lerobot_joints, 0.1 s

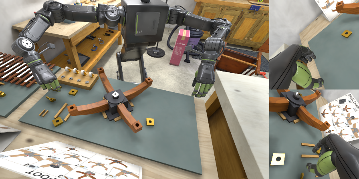R joints 44 97 -60 78 133 -58 -66, 372 -579 890, -1 1 -100, 84 54 0, 20, tips 15 22 124, 15 71 125, 6 44 74, -10 40 66, -21 39 60. L joints 91 37 -89 89 75 -57 26, 584 104 943, 1 1 -100, -86 51 0, 59, tips 15 -10 124, 21 -83 125, 4 -84 125, -12 -84 122, -27 -83 111. Torso joints 369. Base. Camera 922 -345 1385, -65 24 -72, 28 96 7
{"right_j1.pos": 44.4, "right_j2.pos": 97.5, "right_j3.pos": -59.6, "right_j4.pos": 77.7, "right_j5.pos": 133.2, "right_j6.pos": -57.8, "right_j7.pos": -65.6, "right_grip.pos": 21, "right_thumb_x.pos": 14.9, "right_thumb_y.pos": 22.2, "right_thumb_z.pos": 124.3, "right_index_x.pos": 15.4, "right_index_y.pos": 71.3, "right_index_z.pos": 125.3, "right_middle_x.pos": 6.3, "right_middle_y.pos": 44.0, "right_middle_z.pos": 74.2, "right_ring_x.pos": -9.7, "right_ring_y.pos": 40.3, "right_ring_z.pos": 65.9, "right_little_x.pos": -21.4, "right_little_y.pos": 38.9, "right_little_z.pos": 59.8, "left_j1.pos": 90.8, "left_j2.pos": 36.6, "left_j3.pos": -88.9, "left_j4.pos": 89.4, "left_j5.pos": 74.6, "left_j6.pos": -57.5, "left_j7.pos": 26.3, "left_grip.pos": 61, "left_thumb_x.pos": 14.9, "left_thumb_y.pos": -9.7, "left_thumb_z.pos": 124.1, "left_index_x.pos": 20.8, "left_index_y.pos": -83.2, "left_index_z.pos": 125.2, "left_middle_x.pos": 3.7, "left_middle_y.pos": -83.8, "left_middle_z.pos": 125.5, "left_ring_x.pos": -12.0, "left_ring_y.pos": -84.2, "left_ring_z.pos": 121.8, "left_little_x.pos": -26.7, "left_little_y.pos": -82.8, "left_little_z.pos": 110.9, "t1.pos": 368.8, "forward.pos": 0.0, "left.pos": 0.0, "turn_left.pos": 0.0}

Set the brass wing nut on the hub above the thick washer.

{"right_j1.pos": 42.5, "right_j2.pos": 98.8, "right_j3.pos": -65.6, "right_j4.pos": 75.7, "right_j5.pos": 138.8, "right_j6.pos": -48.9, "right_j7.pos": -65.7, "right_grip.pos": 21, "right_thumb_x.pos": 15.1, "right_thumb_y.pos": 22.6, "right_thumb_z.pos": 124.5, "right_index_x.pos": 15.3, "right_index_y.pos": 71.6, "right_index_z.pos": 125.4, "right_middle_x.pos": 6.3, "right_middle_y.pos": 44.0, "right_middle_z.pos": 74.3, "right_ring_x.pos": -10.5, "right_ring_y.pos": 39.9, "right_ring_z.pos": 65.8, "right_little_x.pos": -21.0, "right_little_y.pos": 38.6, "right_little_z.pos": 59.2, "left_j1.pos": 90.8, "left_j2.pos": 36.6, "left_j3.pos": -89.0, "left_j4.pos": 89.4, "left_j5.pos": 74.6, "left_j6.pos": -57.5, "left_j7.pos": 26.3, "left_grip.pos": 61, "left_thumb_x.pos": 15.0, "left_thumb_y.pos": -9.4, "left_thumb_z.pos": 124.3, "left_index_x.pos": 20.8, "left_index_y.pos": -83.7, "left_index_z.pos": 125.2, "left_middle_x.pos": 3.6, "left_middle_y.pos": -84.0, "left_middle_z.pos": 125.5, "left_ring_x.pos": -12.0, "left_ring_y.pos": -84.4, "left_ring_z.pos": 121.8, "left_little_x.pos": -27.6, "left_little_y.pos": -86.5, "left_little_z.pos": 108.9, "t1.pos": 368.7, "forward.pos": 0.1, "left.pos": -0.1, "turn_left.pos": 0.0}
